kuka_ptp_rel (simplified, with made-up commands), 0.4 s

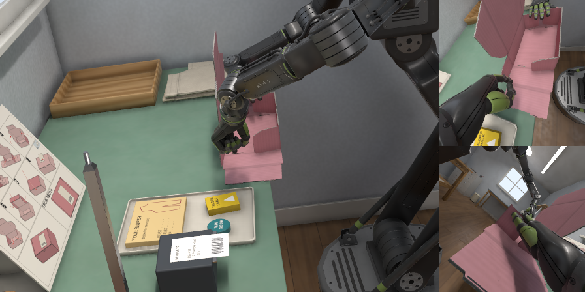R joints 24 30 -31 55 115 -87 -115, 402 -160 771, -4 61 -79, -16 78 61, 30, tips 56 104 74, 27 144 95, 4 153 102, -18 145 98, -40 124 83. L joints 85 56 -114 94 106 -41 -21, 434 242 851, -29 4 -96, -60 77 21, 0, tips 33 -78 95, 29 -110 122, 6 -40 64, -10 -38 59, -22 -38 54. Torso joints 468. Base. Camera 416 1632 1598, 5 -89 -46, -99 1 -14

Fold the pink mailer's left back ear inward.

R: PTP_REL {A1 0.00, A2 -0.22, A3 -0.07, A4 -0.56, A5 -0.10, A6 -0.01, A7 -0.52}
R: GRIP(28.7)
R: SET_index({index_x 0.1, index_y -1.2, index_z 2.2})
L: PTP_REL {A1 -4.03, A2 -11.14, A3 2.03, A4 -16.52, A5 6.03, A6 -0.18, A7 0.66}
SET_torso({t1 3.2})
